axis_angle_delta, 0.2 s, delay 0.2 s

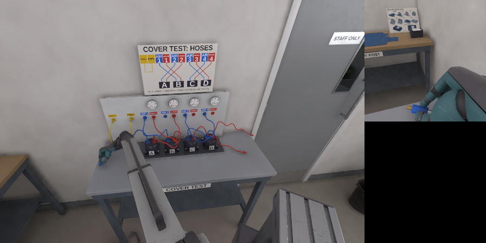R 748 -310 894, 2 63 -78, 100 0 3, 0, tips 14 39 122, 16 61 122, 7 32 70, -7 29 64, -17 29 66. Base. Head -64 35. Camera -7 90 1696, 35 -74 -58, -90 -43 0

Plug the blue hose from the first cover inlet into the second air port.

position: -7.3 2.1 1.4; rotation: -0.19 0.49 0.85 0.1; gripper: 0.0; thumb: 0.3 2.2 -1.1; index: 0.3 -2.0 -0.7; middle: 0.0 0.0 0.0; ring: -0.1 0.0 -0.1; little: 0.2 0.1 0.0
base: 0.0 0.0 0.0
